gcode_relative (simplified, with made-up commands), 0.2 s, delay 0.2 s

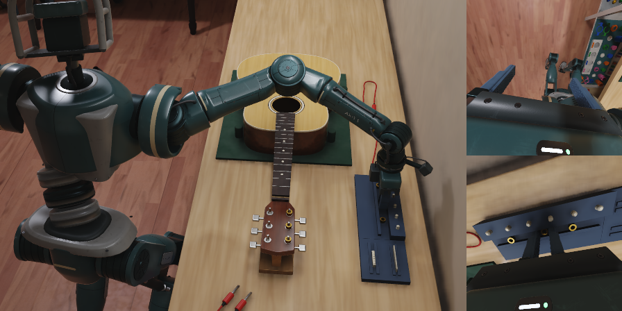R 124 -762 31, 0 0 -100, -99 -17 0, 19. L 308 281 344, 0 0 -100, 0 -100 0, 110. Base. Camera -1027 -720 1119, 73 23 -65, 28 -96 -2

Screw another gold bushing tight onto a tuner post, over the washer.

T1 G91 G1 X-0.1 Y-0.3 Z-1.5
